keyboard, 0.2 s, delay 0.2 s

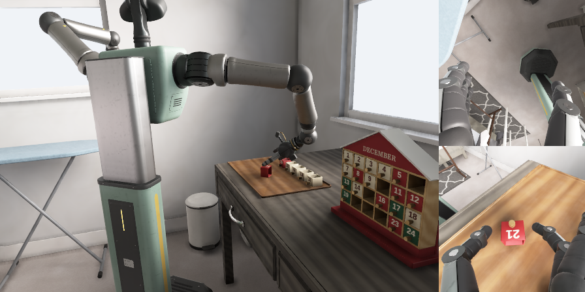R 217 440 1410, -70 59 40, 50 1 86, 65, tips 0 -42 145, 23 102 129, 0 41 147, -23 103 129. L -558 106 1669, 0 100 0, 91 0 -41, 126, tips 0 76 145, 23 -74 147, 0 -74 147, -23 -74 147. Base. Camera 1303, -1 24 97, 100 5 0

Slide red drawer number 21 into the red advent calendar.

R> a1 f16
